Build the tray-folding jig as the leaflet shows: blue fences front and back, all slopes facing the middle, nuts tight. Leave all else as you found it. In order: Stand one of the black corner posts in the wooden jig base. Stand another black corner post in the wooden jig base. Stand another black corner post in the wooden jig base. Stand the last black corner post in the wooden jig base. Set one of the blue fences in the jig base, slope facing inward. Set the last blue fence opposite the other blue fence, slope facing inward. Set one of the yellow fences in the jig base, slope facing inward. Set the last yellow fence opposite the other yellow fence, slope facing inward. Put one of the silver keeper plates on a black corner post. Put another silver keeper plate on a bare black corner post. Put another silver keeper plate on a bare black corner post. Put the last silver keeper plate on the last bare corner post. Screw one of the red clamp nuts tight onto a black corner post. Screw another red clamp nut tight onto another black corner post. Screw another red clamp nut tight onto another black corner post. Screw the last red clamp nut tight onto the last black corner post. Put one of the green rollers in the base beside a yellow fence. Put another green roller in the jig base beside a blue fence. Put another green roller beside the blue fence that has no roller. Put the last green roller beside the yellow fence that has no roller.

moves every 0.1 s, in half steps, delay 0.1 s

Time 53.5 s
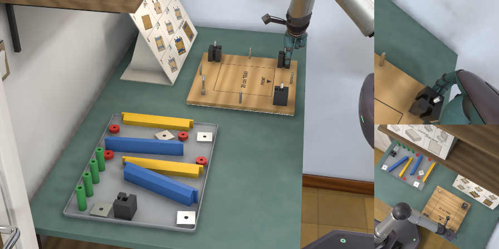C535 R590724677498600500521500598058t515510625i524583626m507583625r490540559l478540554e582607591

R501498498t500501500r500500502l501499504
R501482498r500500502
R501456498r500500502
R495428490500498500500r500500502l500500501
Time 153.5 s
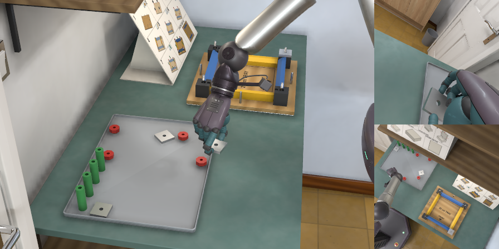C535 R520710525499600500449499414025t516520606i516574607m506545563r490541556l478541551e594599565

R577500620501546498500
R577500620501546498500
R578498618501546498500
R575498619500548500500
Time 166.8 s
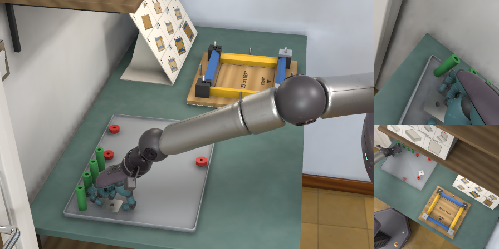C535 R453738498500600500403500525034t515513610i515581611m506543574r490540566l479539560e556643475

Rt501500500
hold
Ri500500501
Rt503512497i502489497
Rt501504500i501496499
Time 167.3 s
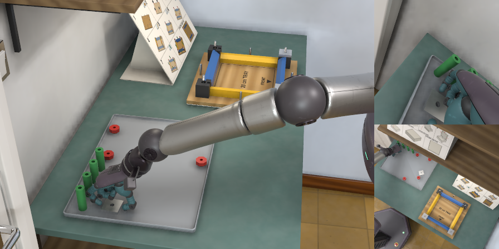C535 R453738498500600500403500525034t515513610i515581611m506543574r490540566l479539560e556644475

Rt500506500i501494499m500500497r500500497l500500498
Rt500505499i501495498l501500497
R504488501t500505499m500500497r500500497
R503462503t501508496i501493496m500500497r500500497l501501497
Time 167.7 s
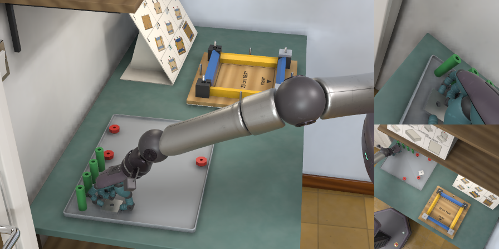C535 R453738498500600500403500525025t516519608i516574609m506543571r490540563l479539557e556644475

R512430502t501508497i501492497m500500497r500500497
R527404503t501509496m500500497r500500497l500500498
R556404504500498500500t501508498m500500497r500500497l500500498
R588418509500496500500m500500497l500500498
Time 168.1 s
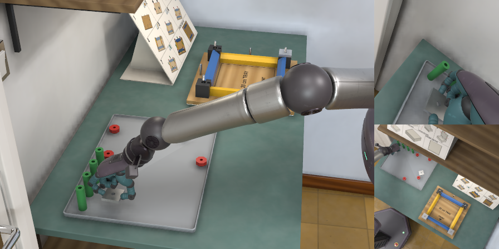C535 R455727498499600500403499525024t516520607i516574608m506543568r490540560l479540555e558637475

R613436510500494500500m500500497r500501497l500501498
R627448512501494498500e568376513
R628454510501494498500m500501498l500501498e568386524
R621458510501494498500r499501499e567396532
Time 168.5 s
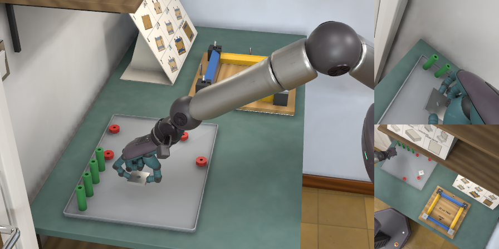C535 R473716500499600500402499522024t516520607i516574608m506543565r491541557l479541552e568615476

R599468509e555420532
R559480506e533456520
R527492503499498497500m500501499r500502499l500501500e514484507
Re503498499
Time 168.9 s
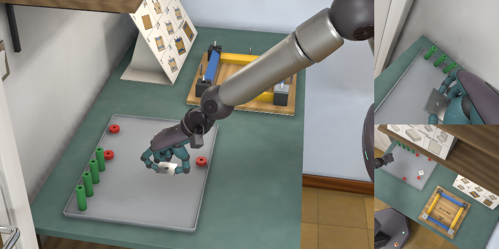C535 R487711501499600500402499520024t516520607i516574607m506544563r490542556l478541551e578600481

hold
hold
hold
B500499500
B500495500
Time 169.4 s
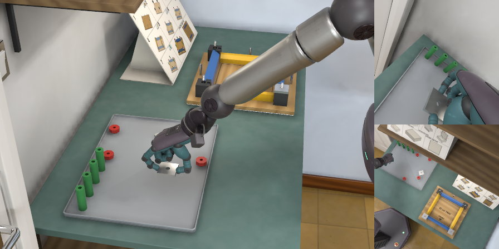C535 R488711501500600500402500519025t516520607i516574608m506545563r490543556l478542551e578600481

B500488500
R502498505 B500480500
B500471501
B499463501
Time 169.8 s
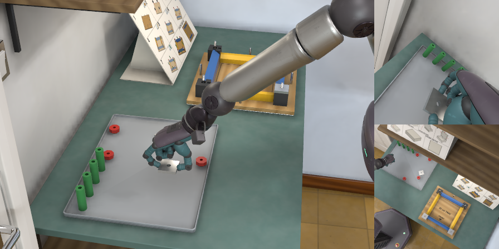C535 R489711505500600500402500519025t516520607i516574607m506545563r490543556l478542551e579600486

B499456501
B499450500
B499445500
B499440501
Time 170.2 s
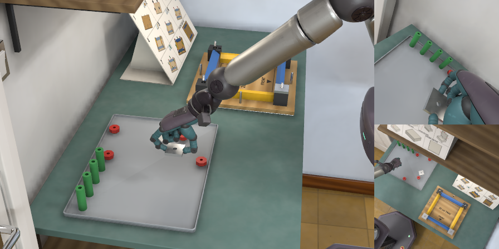C535 R493711523500600500402500519025t516520607i516574608m506545563r490543556l478542551e583599504

B500436501
B500433501
B499430501
B499429501
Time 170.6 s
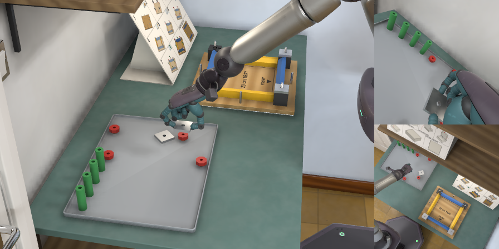C535 R498711550500600500402500519025t516520607i516574608m506545563r490543556l478542551e588600531

B499430501
B499431501
B499433501
B499436501
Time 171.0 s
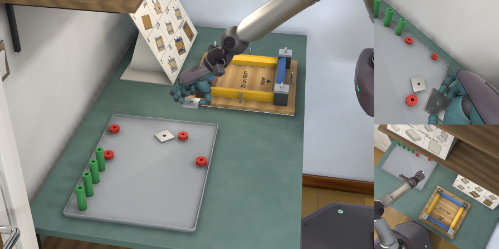C535 R504711580500600500402500519025t516520607i516574608m506545563r490543556l478542551e594600560

B499440501
B499445501
B500450500
B500457500
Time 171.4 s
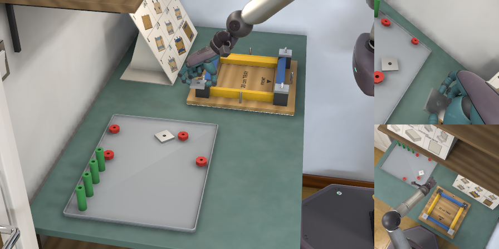C535 R509711606500600500402500518025t516520607i516574608m506545563r490543556l478542551e599600586

B500464500
B499472501
B499480501
B500488500
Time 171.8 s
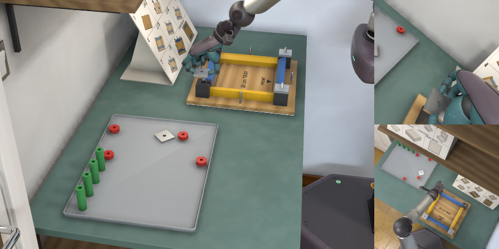C535 R512711622500600500402500518025t516520607i516574607m506545563r490543556l478542551e602600602

hold
hold
hold
hold
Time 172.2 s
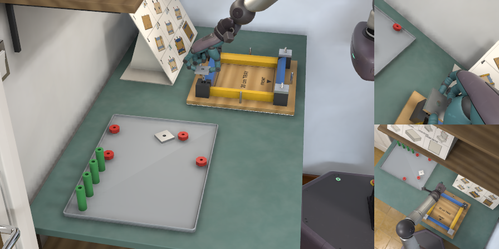C535 R512712624500600500402500518025t516520607i516574608m506545563r490543556l478542551e603600605

hold
R506500515
R507504522500502500500
R509512524
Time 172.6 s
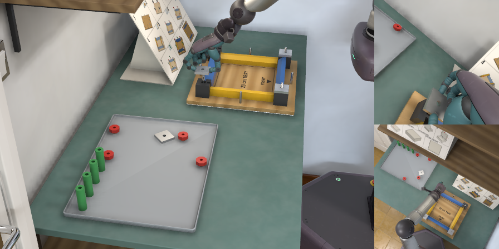C535 R513712625500600500402500518025t516520607i516574607m506545563r490543556l478542551e603599606

R507518517
R505516510
R504508506
hold
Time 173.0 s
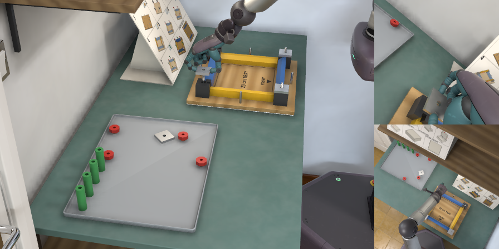C535 R513714628500600500402501519025t516520607i516574608m506545563r490543556l478542551e601599609

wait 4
R502500501
hold
hold
hold
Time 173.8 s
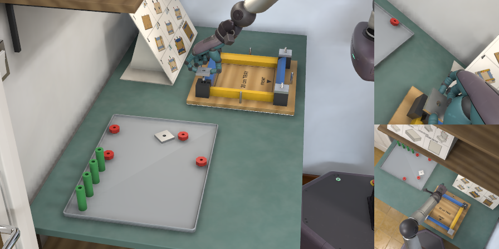C535 R514715628500600500402500519025t516520607i516574607m506545563r490543556l478542551e600599610

R502502501502500501500
R502504501504500501500
R502512501
R503516503504500501500
R503524503
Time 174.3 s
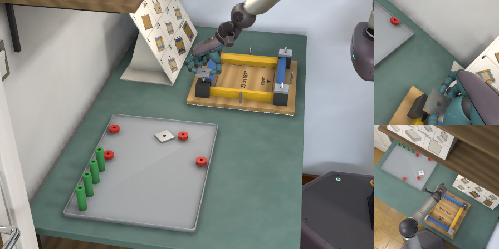C535 R513716628500600501402500519025t516520607i516574608m506545563r490543556l478542551e600600609

R503530503
R502532501
R502530501
R502520501
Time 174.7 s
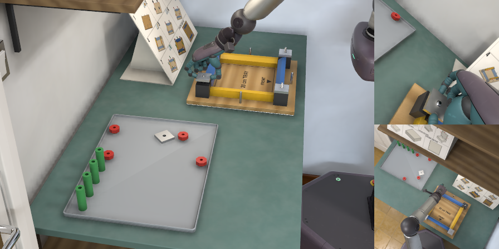C535 R514721628500600503402499519025t516520607i516574607m506545563r490543556l478542551e597602611

hold
hold
hold
Rt500506498i501494498
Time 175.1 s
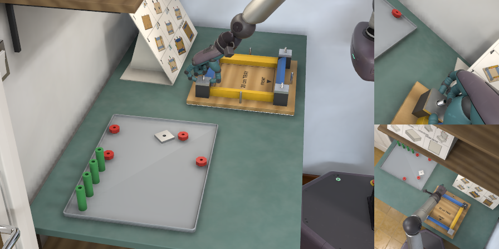C535 R513723628500600503402499519025t516520607i516574608m506545563r490543556l478542551e596603612

Rt500502500i500498500
Rt500499500i500501500
Rt499497501i500503500
Rt499495503i499505501
Rt498493505i499506504m500499505r500498504l501498503
Rt499496503m500498507r500499503l500499503
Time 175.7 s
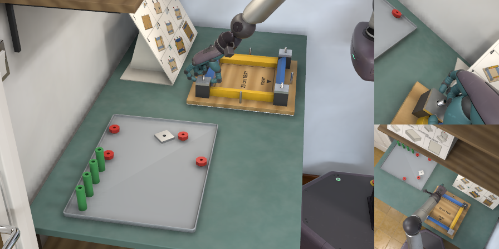C535 R513723628500600503402499519029t516517608i516577608m506545563r490543556l478542551e596603612

Ri500502502m500498507r500498507l500499504
Rt500500499m500498505r500499504l500499502
Rm500499506l501498504
R502496501m500500506r500500502
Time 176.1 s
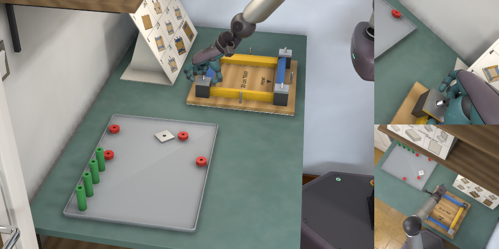C535 R513723628500600503402499519034t515513611i515581611m506543569r490541562l478540555e596603612

R503476499r500500502l501499504
R500456494m500502506r500500502l500500502
R488440475500490500500r500500502
R475438451498480499500m500501500
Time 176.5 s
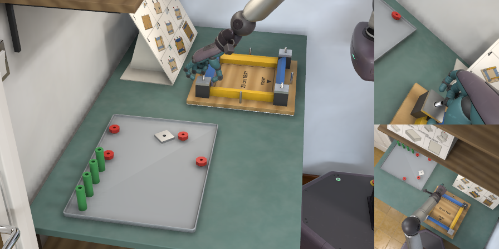C535 R513720628500600503402499519034t515513610i516581611m506543575r490541564l479539559e598602610

R459454424498468499500m500500498
R448476406498462499500
R443490396500458500500e477528492
R440496392499458502500e470534494
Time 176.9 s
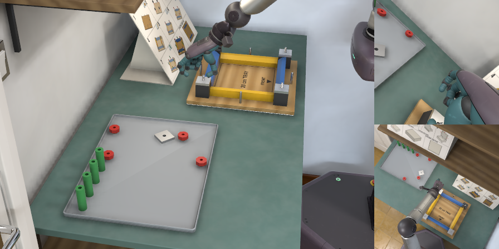C535 R507712616500600502400500504035t515513610i516581611m506544575r490541566l478539559e600601607

R441496390497456501500e466540495
R442496391497456501500e463544498
R442498391498456499500
R442500391497456501500
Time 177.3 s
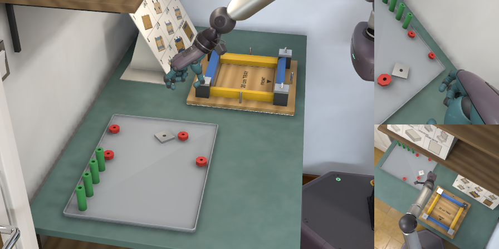C535 R498712600500600502402500482035t515513610i516581611m506543575r490541566l478539559e595608605

R442514397497458501500
R448534406497462501500
R460566425498470499500
R473590448498480499500
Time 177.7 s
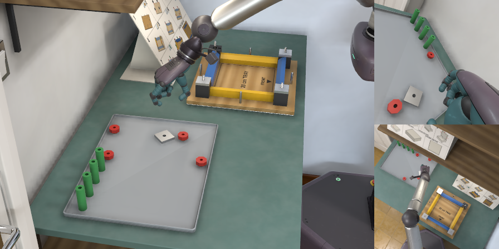C535 R487714580500600501411500455035t515513610i516581611m506543575r490541566l478539559e587619605

R486594472497488501500
R493580489
R499548497
R503524499
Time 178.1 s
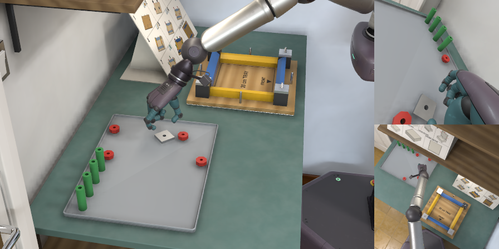C535 R483729573500600500415500447035t515513610i516581611m506543575r490541566l478539559e580633605

hold
hold
hold
R503502503501500498500
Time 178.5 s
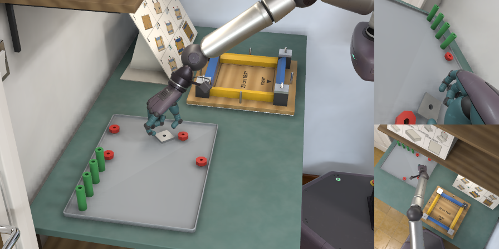C535 R483732572499600500416499446035t515513610i516581611m506543575r490541566l478539559e580635606

R505506504
R506516502
R504526501
R504530501
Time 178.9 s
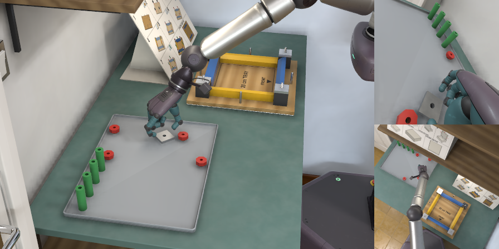C535 R483734573500600500416500446035t515513610i516581611m506543575r490541566l478539559e579636606

R503528503
R504518501
hold
hold
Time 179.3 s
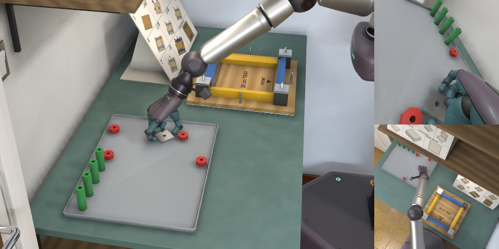C535 R483738573500600500416500446034t515513610i516581611m506543575r490541566l478539559e578639606

hold
Rt502512497i501489497
Rt501503500i500496499m500500499
R503504503t501506500i501494499m500500497r500500498l501501498
Rt501505499i501495498r500500497
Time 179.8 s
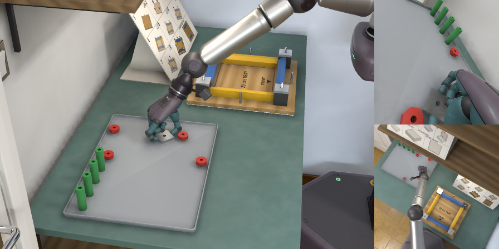C535 R483738573500600500416500446026t515518609i516575609m506543574r490541566l478539559e578640606

R503486503m500500497l501501497e501496496
R501458503t501508496i501493496m500500497r500500497e509478493
R503418503m500500497r500500497l500500498e515452493
R507386511500502500500t500508496i501492497m500500497l500500498e527428495
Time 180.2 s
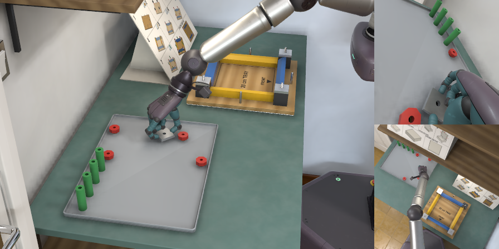C535 R483737573500600500416501446024t516520608i516574608m506544571r490541562l479540556e579638606

R514372528500510500500t500508498i501492498m500500497r500500497l500500498e537410498
R522376552500520500500m500500497l500501498e545402499
R533404581500530500500m500500497r500501497l500501498e547404504
R543442608500540500500e546414508
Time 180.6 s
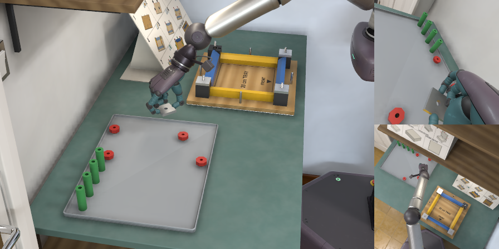C535 R485715578500600500412500452024t516520607i516574607m506544566r490541559l479541554e585624605

R552474624500544500500t501508498m500500497r500501498l500501498e540428514
R555490633500544500500e536438519
R557496636500542500500e529448525
R557498636500540500500m500501499r499501499e526452530
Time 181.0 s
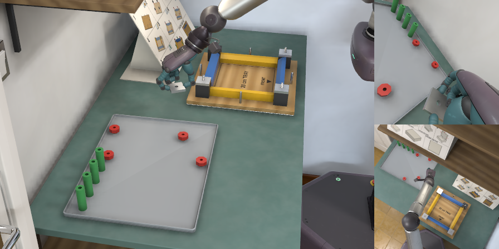C535 R493710598500600500403500476024t516520607i516574607m506544563r490542557l478542551e592610608

R557498634500536500500e521456537
R559498635501532498500
R559500635501530498500
R557500636501528498500
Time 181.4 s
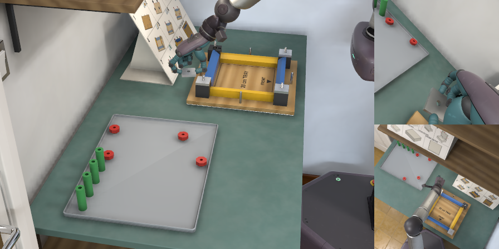C535 R503710621500600500400500497024t516520607i516574607m506545563r490543556l478542551e596601615

R557500636500524500500
R555498635500520500500
R554498637500518500500
R552498637500516500500
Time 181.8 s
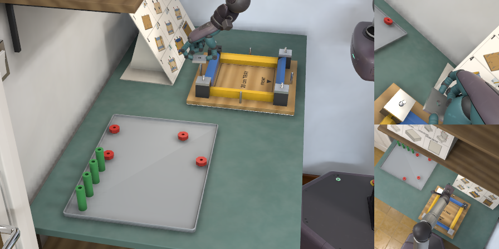C535 R512710644500600499401500511024t516520607i516574607m506545563r490543556l478542551e598595629

R551500639500514500500
R550498638500510500500
R545500638
R543500638500504500500
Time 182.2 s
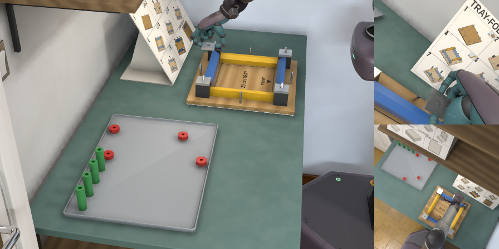C535 R520710667500600499402500518024t516520607i516574607m506545563r490543556l478542551e602591648

R536510623
R528524596
R518528563
R510520533
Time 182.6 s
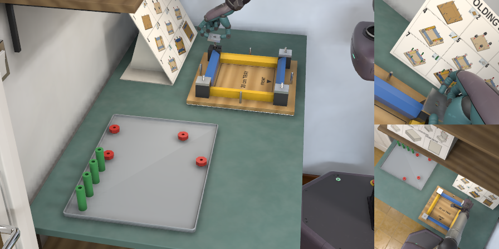C535 R525712685500600499402500520024t516520607i516574607m506545563r490543556l478542551e607593666

hold
hold
hold
hold
hold
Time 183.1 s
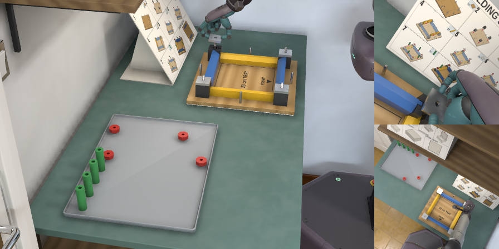C535 R526715689500600499402500520024t516520607i516574607m506545563r490543556l478542551e607595672

R503500499
hold
R503500499
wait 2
R500502500494500494500e471502454
R499502502488500485500
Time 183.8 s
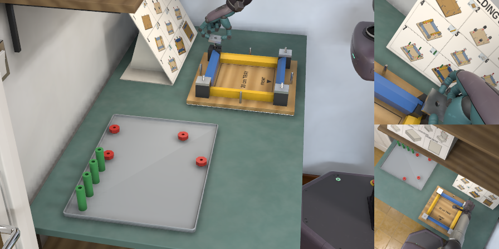C535 R526715689500600499402500520024t516520607i516574607m506545563r490543556l478542551e607595672

R496500501
R497502501494502492500
R501508503
R504514501
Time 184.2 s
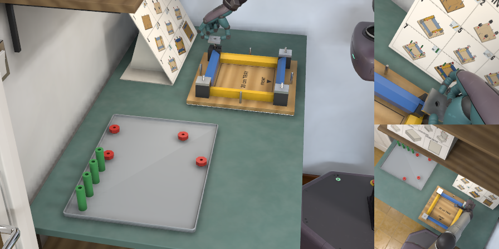C535 R525716689507600494402508520024t516520607i516574607m506545563r490543556l478542551e601596662

R502512501
R503510499
hold
hold
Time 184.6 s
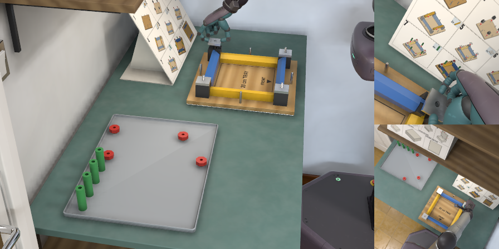C535 R526718689507600494402508520024t516520607i516574607m506545563r490543556l478542551e600597663

R502498501
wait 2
R502512501499498502500
R502522501
R501530503499498502500
R501530503
